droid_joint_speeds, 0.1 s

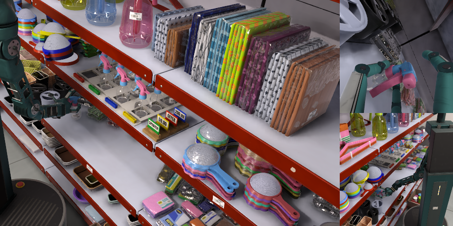R joints -82 10 54 74 -33 -17, 97 532 108, 16 96 -24, 87 -3 48, 69, tips 0 -26 153, 63 37 152, -25 14 154. Torso joints 588. Base. Camera 940 -1126 1315, -14 82 -56, 96 25 12

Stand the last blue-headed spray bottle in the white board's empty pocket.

[0.00, 0.00, 0.00, 0.00, 0.00, 0.00, 0.56, 0.000, 0.000, 0.000, 0.000, 0.000, 0.000, 0.011, -0.007, -0.001, 0.000, 0.000, 0.000, 0.00]
